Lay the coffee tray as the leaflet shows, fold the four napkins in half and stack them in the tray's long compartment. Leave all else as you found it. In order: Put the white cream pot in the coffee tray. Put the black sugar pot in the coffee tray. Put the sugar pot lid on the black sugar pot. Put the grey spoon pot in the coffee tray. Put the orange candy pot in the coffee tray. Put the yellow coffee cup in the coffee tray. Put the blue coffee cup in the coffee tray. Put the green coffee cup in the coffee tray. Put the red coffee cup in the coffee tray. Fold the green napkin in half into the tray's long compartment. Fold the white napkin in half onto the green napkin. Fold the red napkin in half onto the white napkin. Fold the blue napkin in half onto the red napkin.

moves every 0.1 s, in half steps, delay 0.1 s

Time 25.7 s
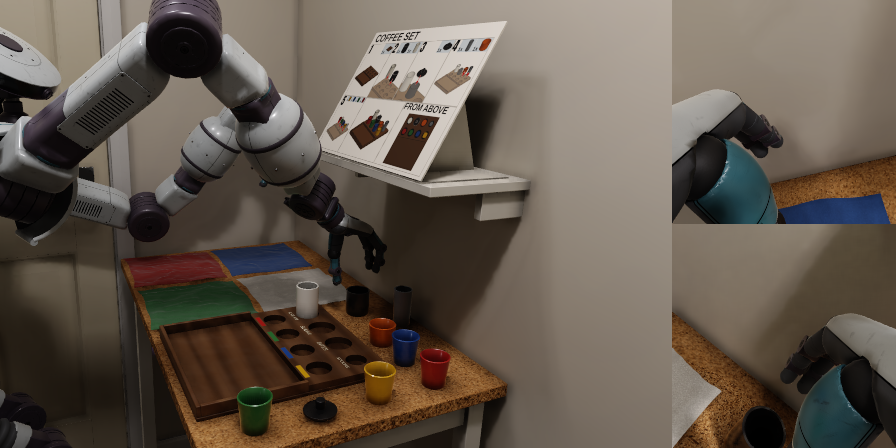C515 R516612572511599508579486560086t521505653i530611654m505611654e440485485 L463576663499600500429500429119t521513652i530370654m506370654e366604647

R504526504
R507532505
R507540505
R507544505
R505542505
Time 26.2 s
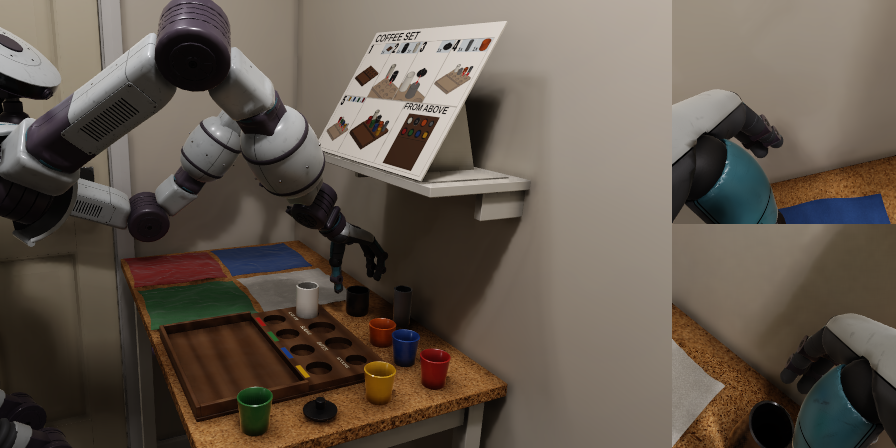C515 R517620573511599508579486560086t521505653i530611654m505611654e445492484 L463576663499600500429500429119t521513652i530370654m506370654e366604647

R504536504
R502526502
R502518500
hold
R500504500
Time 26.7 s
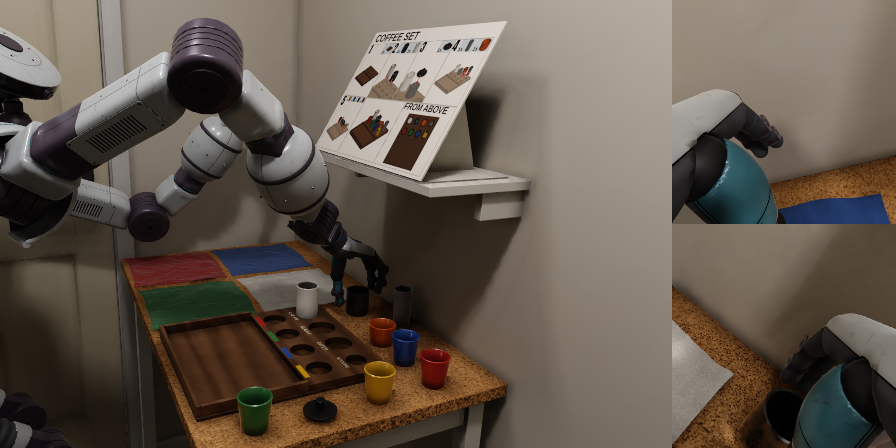C515 R518627574511599508579486560086t521505653i530611654m505611654e449499482 L463576663499600500429500429119t521513652i530370654m506370654e366604647

Re498498504
hold
hold
hold
Rt500503500i500496500m500496500
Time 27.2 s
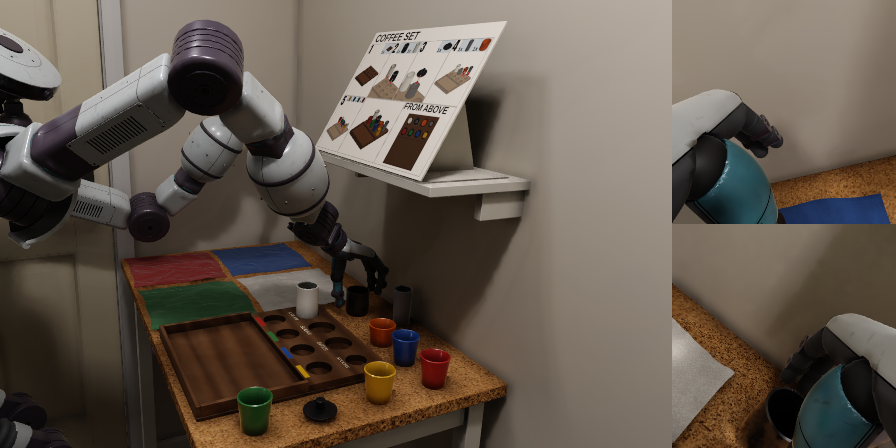C515 R518628574511599508579486560086t521505653i530611654m505611654e449498483 L463576663499600500429500429119t521513652i530370654m506370654e366604647

Rt500507500i500492500m500493500
Rt500510500i500490500m500490500
Rt500511500i500489500m500489500
Rt500510500i500489500m500489500
Rt500510500i500489500m500489500
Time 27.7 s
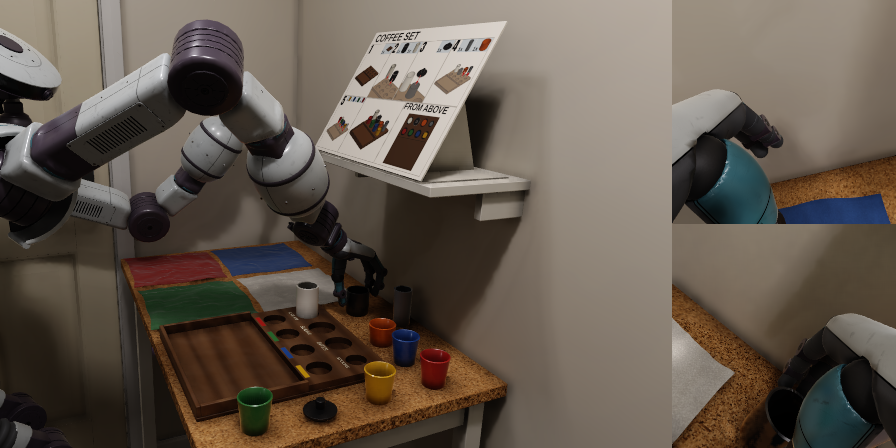C515 R518628574511599508579486560059t521517653i530597655m506597655e449498483 L463576663499600500429500429119t521513652i530370654m506370654e366604647

Rt500509500i500489500m500489500
Rt500497500i500501500m500489500
Rt500503499i500498499m500500499
Rt501510499i499495499m500501499
Rt501517498i499491499m501500499
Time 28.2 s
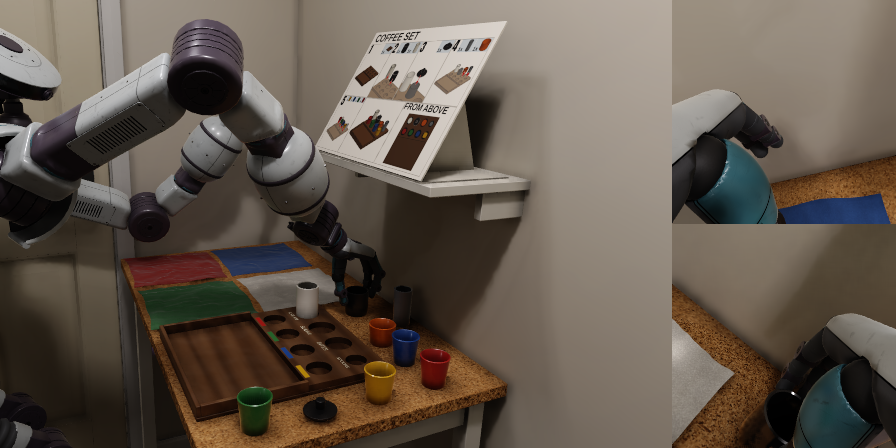C515 R518628573511599508579486560052t521519653i530592654m505591655e449498483 L463576663499600500429500429119t521513652i530370654m506370654e366604647

Rt501514498i500492499m501498499
Rt501515498i500489499m501494499
hold
Ri499489498m500494499
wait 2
R500494498
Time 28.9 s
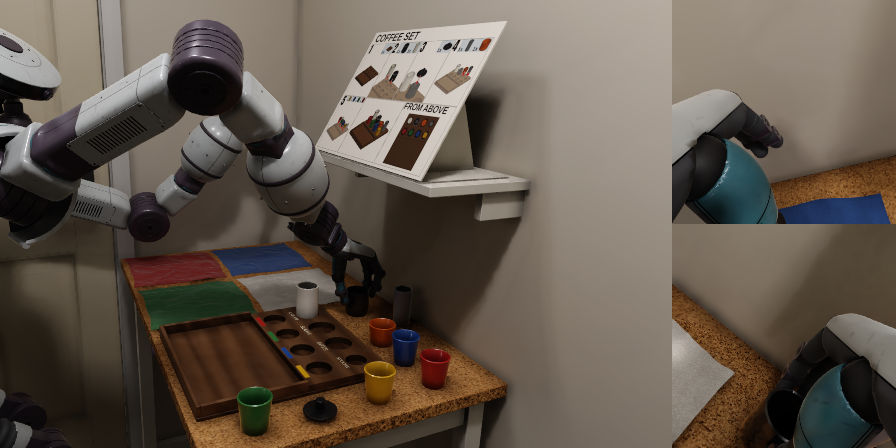C515 R518628574511599508579486560050t522520653i530592655m506591655e449498483 L463576663499600500429500429119t521513652i530370654m506370654e366604647

R497486494
R497476488
R496470482
R495468474
R490470467
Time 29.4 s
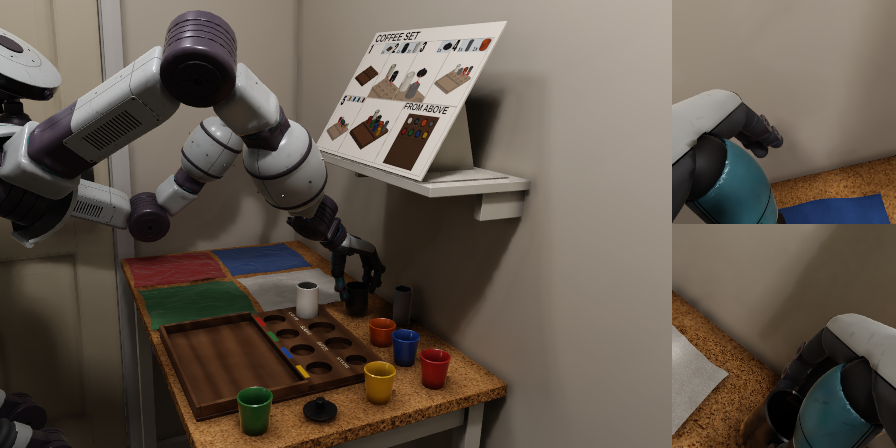C515 R517622570511599508579486560050t522520653i530592655m506591655e445494480 L463576663499600500429500429119t521513652i530370654m506370654e366604647

R486478453
R485486439
R482490430
R479492426
R476492430
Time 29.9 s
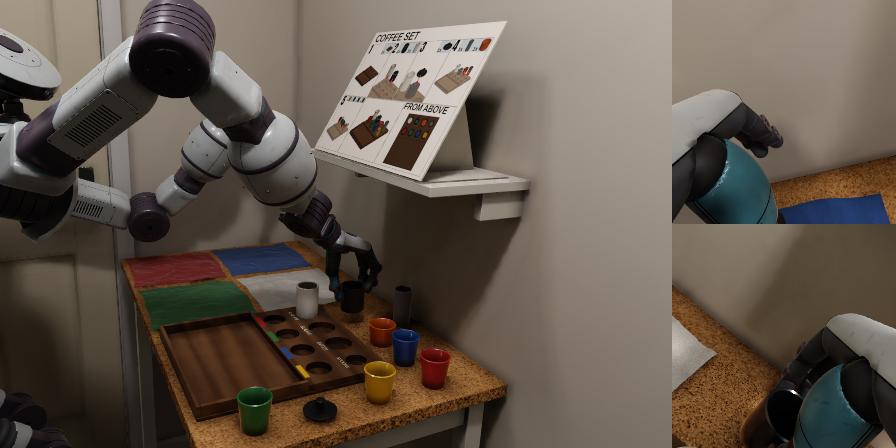C515 R513618555512599509579486560050t522520653i530592655m506591655e437491467 L463576663499600500429500429119t521513652i530370654m506370654e366604647

R470494435e464488450
R460496448e465488456
R453498459e467490460
R450502470e470494465
R457502475e474496471
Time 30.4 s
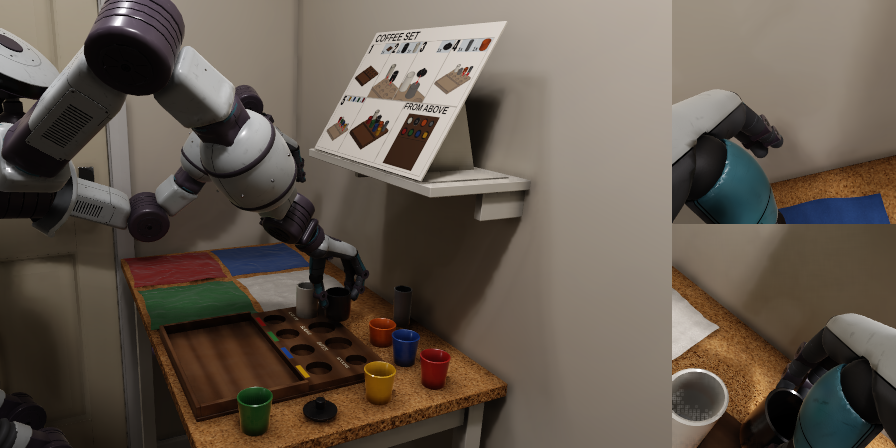C515 R503618543512599509579485560050t522520653i530592655m506591655e429490454 L463576663499600500429500429119t521513652i530370654m506370654e366604647

R466508482e483500478
R476512487e490504483
R483516492e499510488
R489514495e501510492
R496506498e502504496
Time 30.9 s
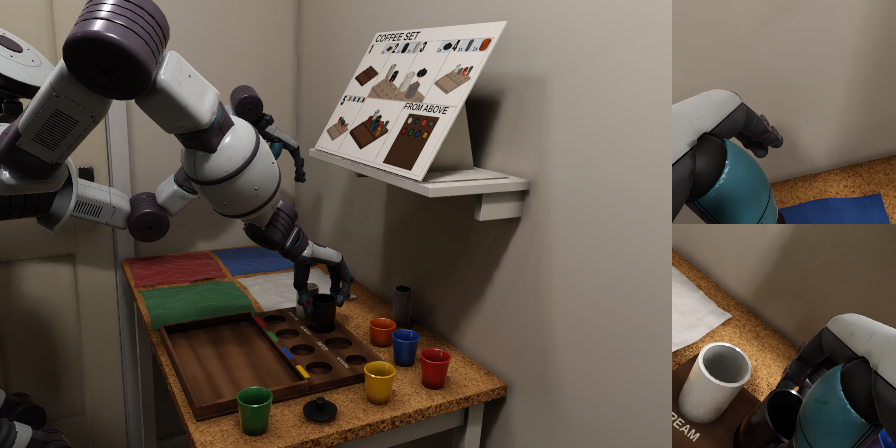C515 R497620540511599508579486560050t522520653i530592655m506591655e426492449 L463576663499600500429500429119t521513652i530370654m506370654e366604647

hold
hold
hold
R500504498
R500508496
R500512496t500515498
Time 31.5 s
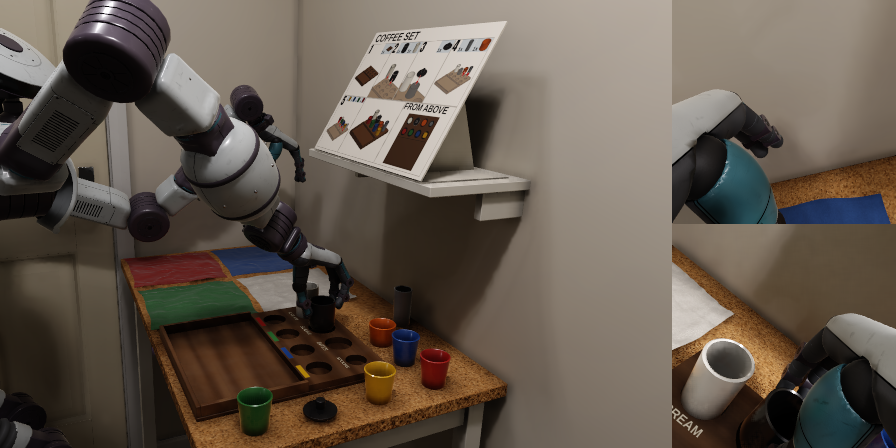C515 R497621539511599508579486560050t522520653i530592655m506591655e427492449 L463576663499600500429500429119t521513652i530370654m506370654e366604647

R500514498
R498514500
R500514502
R500512500
R500510500
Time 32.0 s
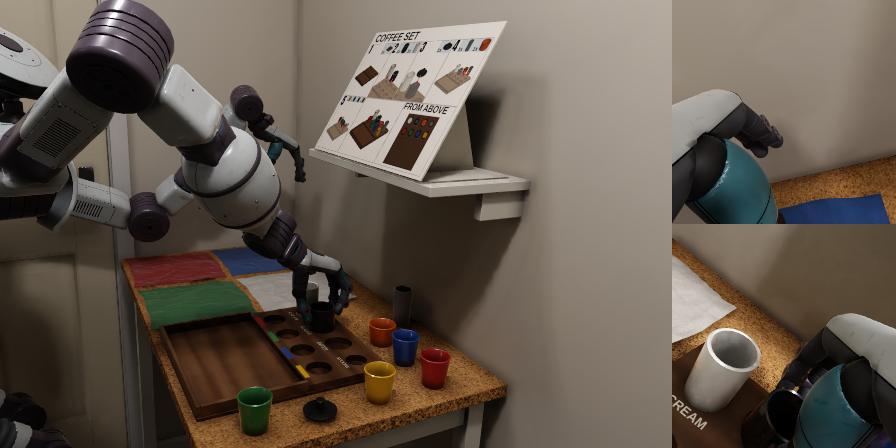C515 R497625539511599508579486560050t521520653i530592655m506591655e428496447 L463576663499600500429500429119t521513652i530370654m506370654e366604647

hold
R500502500
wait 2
Rt500511499i500492499m500496499
Rt500504500i500497500m500499500
Rt500499500i500501500m500501500
hold
Rt500499500i500501500m500501500
Ri500501500m500501500
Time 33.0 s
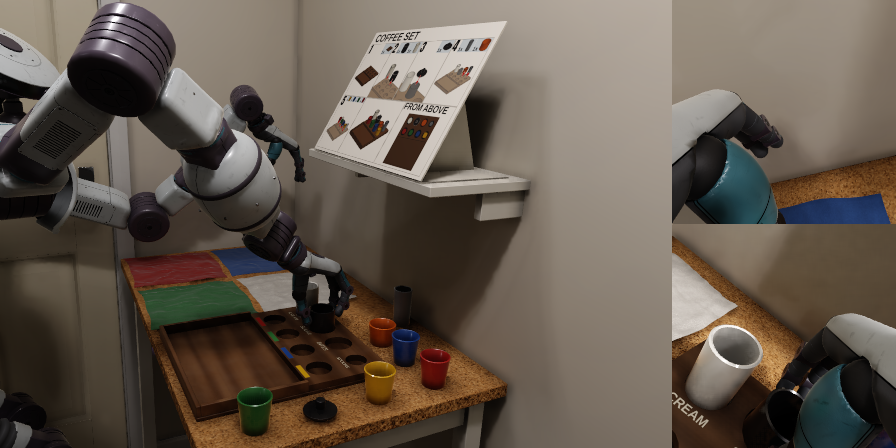C515 R497626539511599508579486560054t521518653i530594655m506592655e429497447 L463576663499600500429500429119t521513652i530370654m506370654e366604647

Rt500497500i500503500m500503500
Rt500494500i500507500m500508500
Ri500508500m500509500
Rt501497500i500505500
Rt501500500
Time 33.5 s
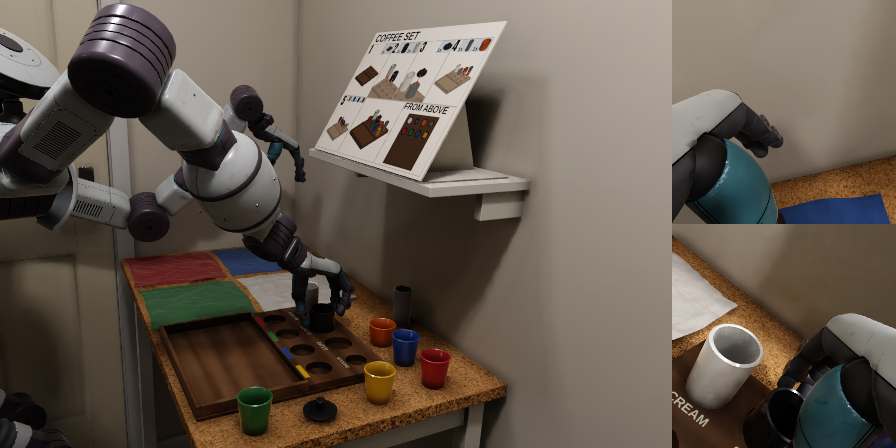C515 R497626539511599508579486560067t521513654i530601655m505601655e429497447 L463576663499600500429500429119t521513652i530370654m506370654e366604647

hold
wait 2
R500492500
R500484500
R500472500
R498464500
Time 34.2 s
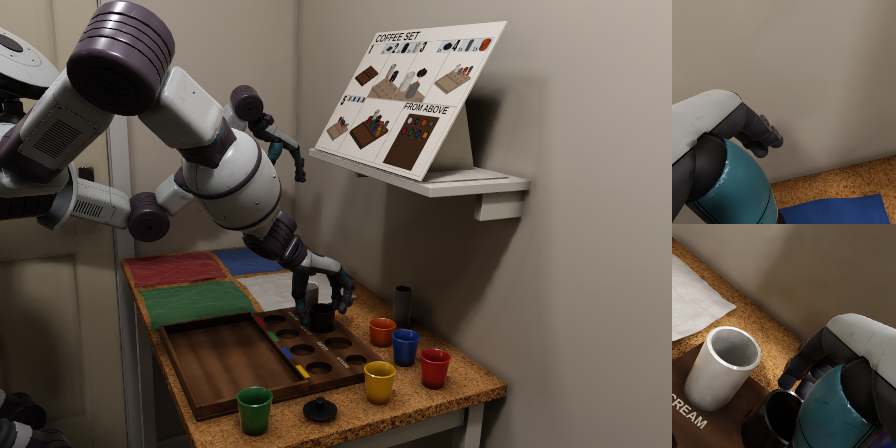C515 R497624539511599508579486560068t521513653i530602655m505602655e427495448 L463576663499600500429500429119t521513652i530370654m506370654e366604647

R499454494
R498452482500502502500
R499460460498502502500
R499472440496502504500t500502500i500498500m500498500
R499482422496504504500t500506500i500495500m500494500
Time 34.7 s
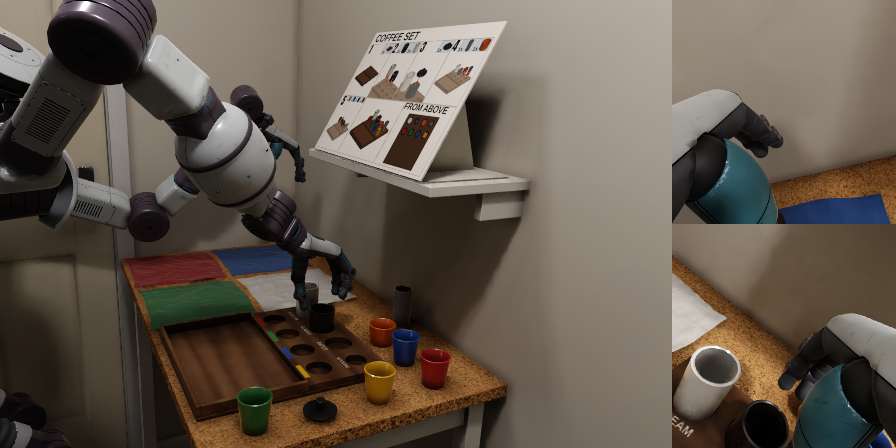C515 R496614535511599508580487559068t521513654i530602655m505602655e421486449 L463576663499600500429500429119t521513652i530370654m506370654e366604647

R498484414497506506500t500509500i500492500m500491500
R497490410497506506500t500511500i500490500m500489500
R497496408495506507500t500504500i500495500m500494500
R497504406495508505500t500503500i500495500m500496500
R499508403496508504500t500499500i500499500
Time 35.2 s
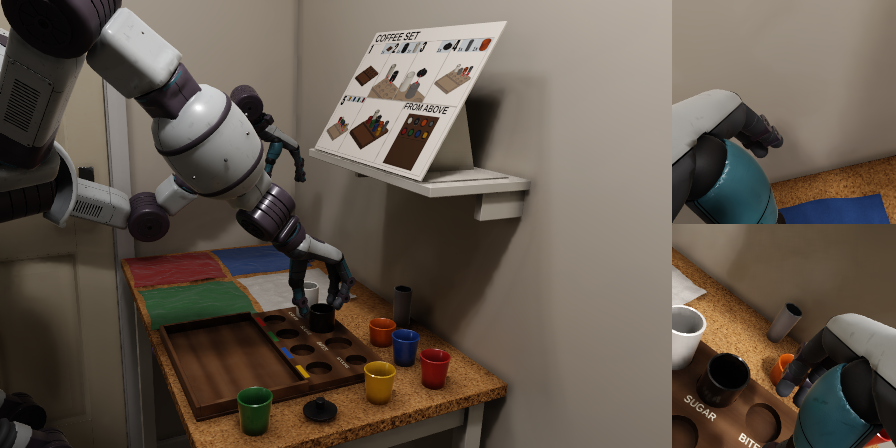C515 R495611512506600504583493555047t522524654i530591655m506591655e408477446 L463576663499600500429500429119t521513652i530370654m506370654e366604647

R499510403496508504500t500503499i500497499m500497499
R499508405497508506500t500501500i500499500m500499500
R499508409496510504500t500502500i500499500m500499500
R498508414496508504500t500506500i500497500m500499500
R499508420496508504500t500502500i500501500m500501500
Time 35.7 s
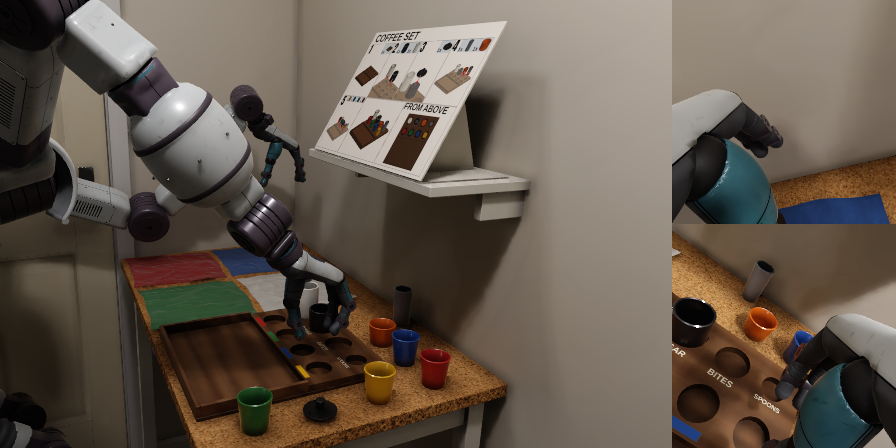C515 R495613488503600502587497549043t522526653i530589655m506589655e402477441 L463576663499600500429500429119t521513652i530370654m506370654e366604647

R501506427496506504500i500501500m500501500
R503510441496504502500
R506516451496504502500
R509522457t500499500
R513524460
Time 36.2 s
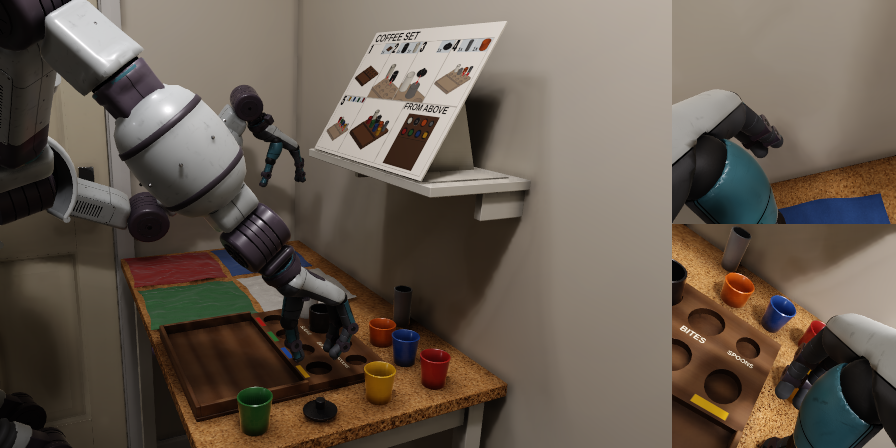C515 R495616472500600500589500545041t522527653i530589654m506589655e401478439 L463576663500600500429500429119t521513652i530370654m506370654e366604647

R514522464
R512520468e503528475
R509516475e499524478
R506512485e500516486
R503506492e502506496
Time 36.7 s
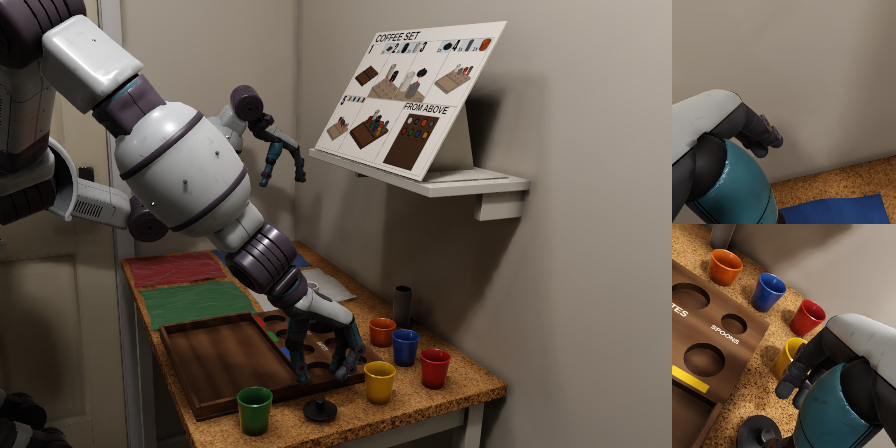C515 R498621464500600500589500545042t522527653i530589654m506589655e402484434 L463576663499600500429500429119t521513652i530370654m506370654e366604647

Re500500498
hold
hold
hold
R498508500
R498516502
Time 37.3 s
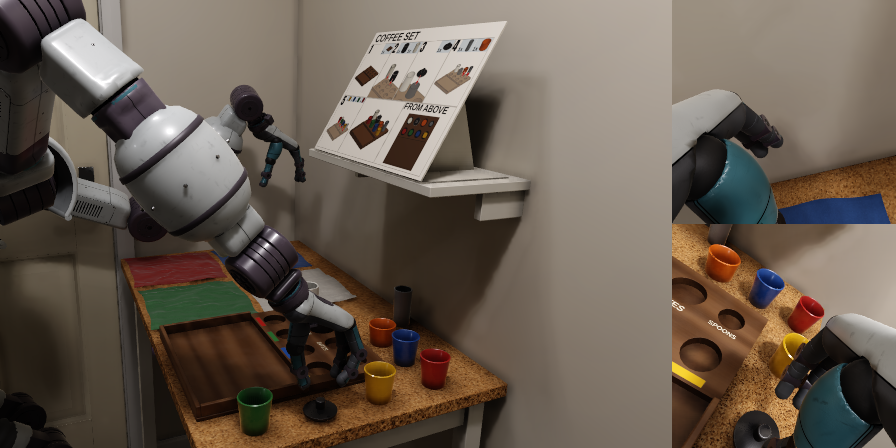C515 R498621464500600500589500545042t522527653i530589654m506589655e402484434 L463576663499600500429500429119t521513652i530370654m506370654e366604647

R496528502
R498534502
R498538500
R500536500
R498530500
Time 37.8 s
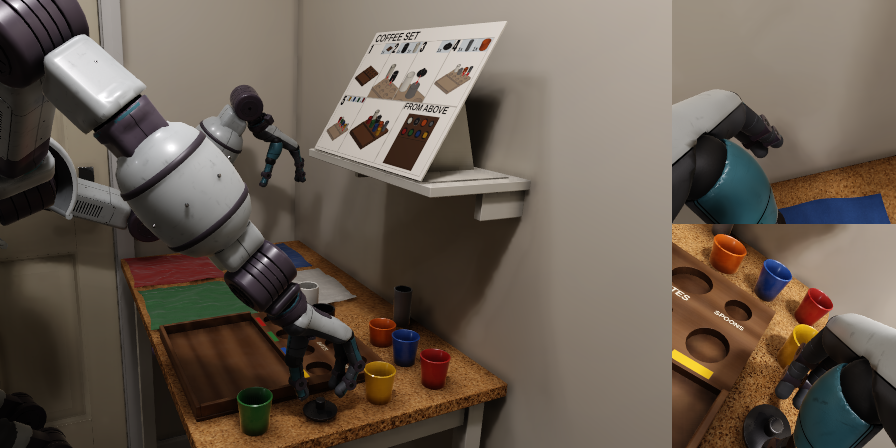C515 R498629464500600500589500545042t522527653i530589654m506589655e405490431 L463576663499600500429500429119t521513652i530370654m506370654e366604647

R498522500
R500510500
hold
hold
hold
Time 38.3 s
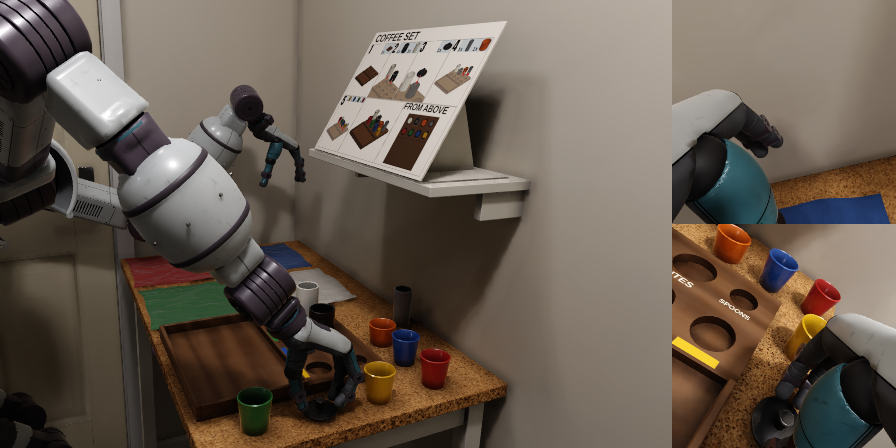C515 R498633464500600500589500545042t522527653i530589654m506589655e405493429 L463576663499600500429500429119t521513652i530370654m506370654e366604647

Rt500504500i500497500m500496500
Rt500505500i500495500m500494500
Rt500505500
Rt500505500i500495500m500494500
Rt500504500i500495500m500494500
Rt500504500i500495500m500494500
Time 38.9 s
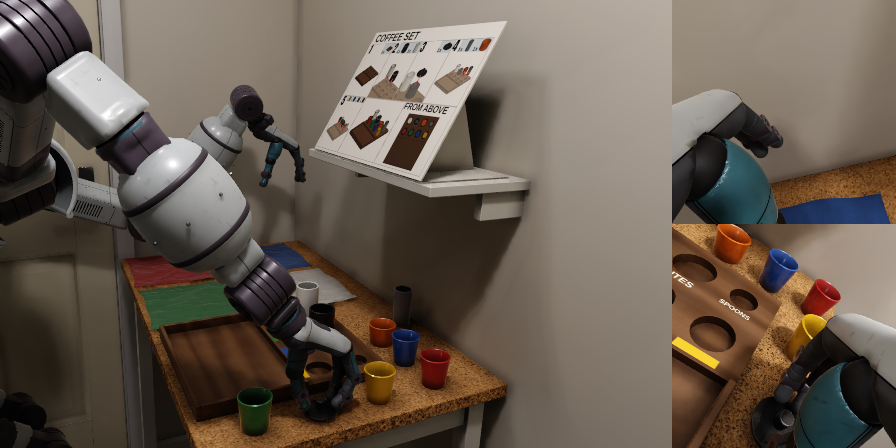C515 R498633464500600500589500545029t522533653i530583655m506582655e405493429 L463576663499600500429500429119t521513652i530370654m506370654e366604647

Rt500504500i500495500m500494500
Rt500505500i500495500m500494500
Rt499505500i500495500m500494500
Rt499505500i500495500m500494500
Rt500505500i500495500m500494500
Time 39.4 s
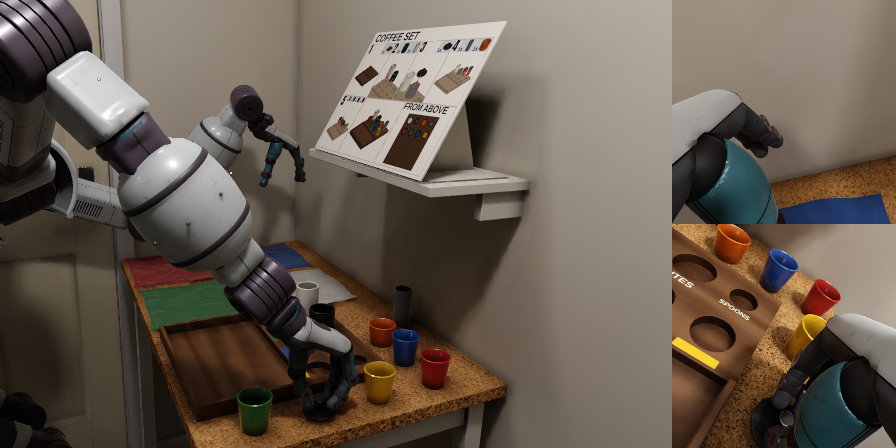C515 R498633464500600500589500545014t521539653i530575655m506572655e405493429 L463576663499600500429500429119t521513652i530370654m506370654e366604647

Rt500500499i500495500m500494500
R500502500i500495500m500497500
Rt500506499i500498499m500499499
Rt501513497i500497498m500499498
Rt501518496i500494497m501497498
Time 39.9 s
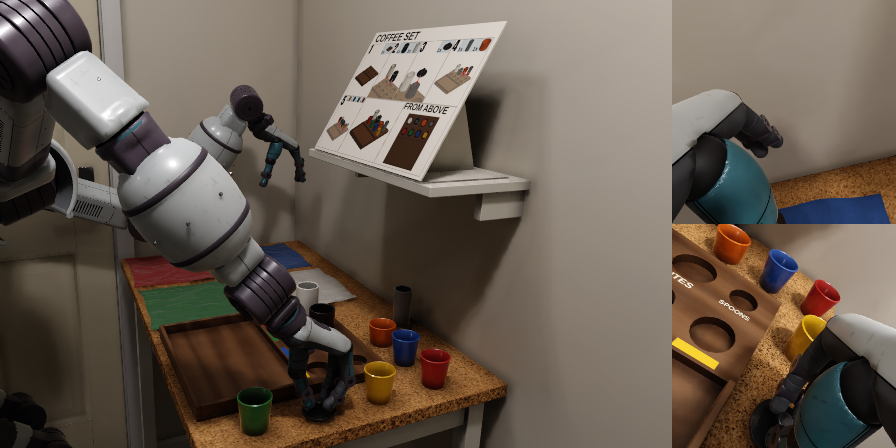C515 R498633464500600500589500545009t521540653i530571655m505568655e405493429 L463576663499600500429500429119t521513652i530370654m506370654e366604647

Ri500492497m501495498
Rt500510498i499493498m501496499
Rt500511497
Rt500509497
Rt501511496i500492497m500496498
R500500500t501513496i500491497
R500494500t501514496
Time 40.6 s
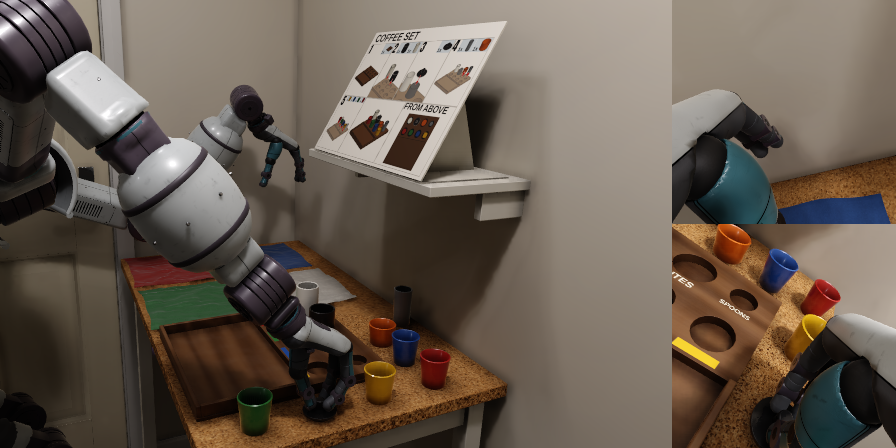C515 R498633464500600500589500545006t522542653i530571654m506568654e405493429 L463576663499600500429500429119t521513652i530370654m506370654e366604647

R498484502m500496498
R498472504t500510498i499494498m500497499
R497464506
R497456510
R496454517t501511496i500492497m501496498
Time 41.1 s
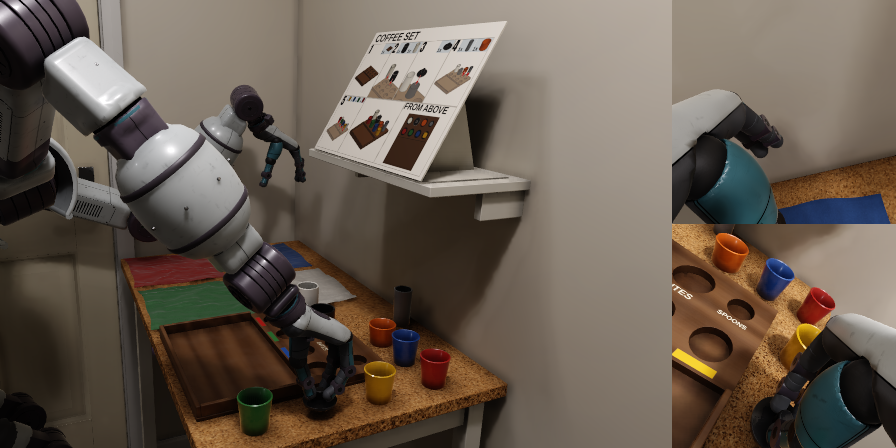C515 R497626465500600500589500545007t521543654i530572655m505568655e403487432 L463576663499600500429500429119t521513652i530370654m506370654e366604647

R498458530t501513496i500491497m501495498
R498470549t501514495i500490496
R500476566
R501478576i499491497
R500474583m500495497
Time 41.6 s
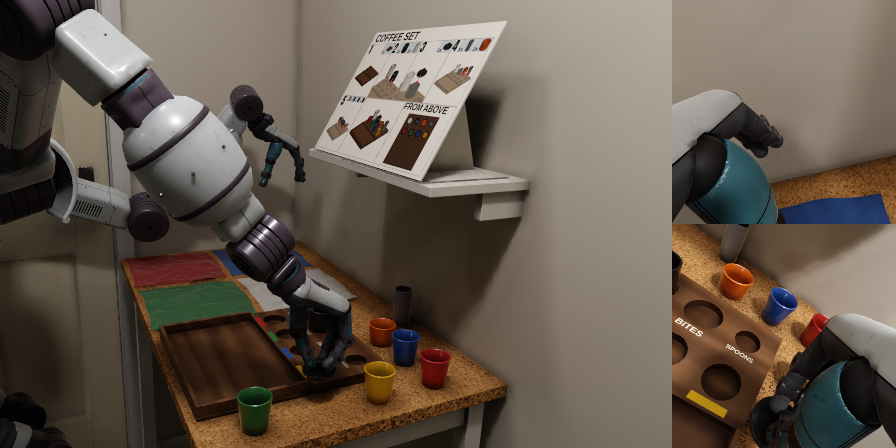C515 R497618478500600500589500545006t522543653i530571654m506568655e404479441 L463576663499600500429500429119t521513652i530370654m506370654e366604647

R500474585
R498474587
R500474587
R500476587502498500500
R500478587
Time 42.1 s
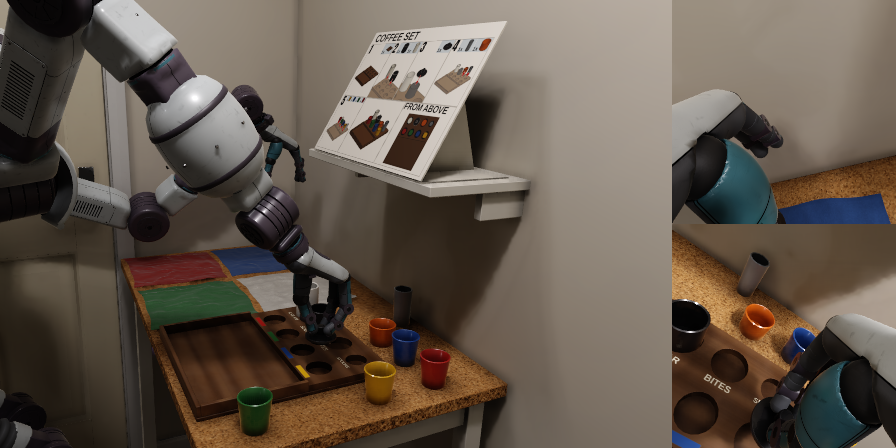C515 R497611499500600499589501545006t522543653i530572655m505568654e409471455 L463576663499600500429500429119t521513652i530370654m506370654e366604647

R498488589502496500500
R498496589502496500500
R500502589502494500500
R500502587500494500500
R499502581500492500500
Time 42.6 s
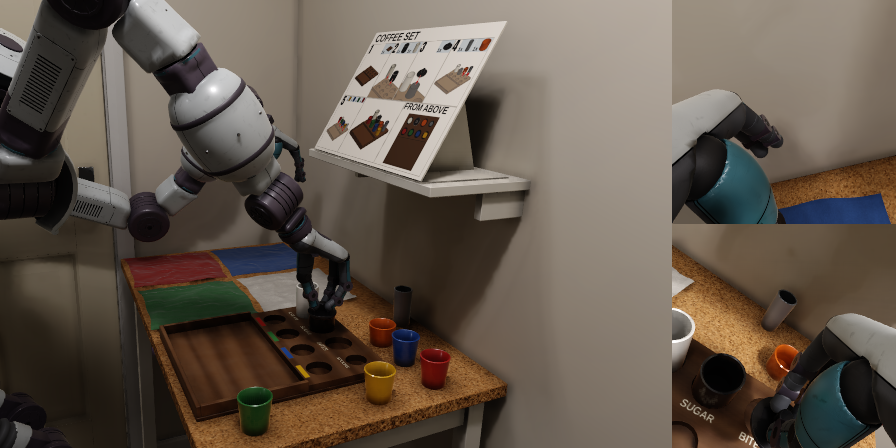C515 R497610522500600500587501549006t522544653i530572655m505568654e416469467 L463576663499600500429500429119t521513652i530370654m506370654e366604647

R499502573
R499504561502494500500
R500504550
R500508538
R499514528
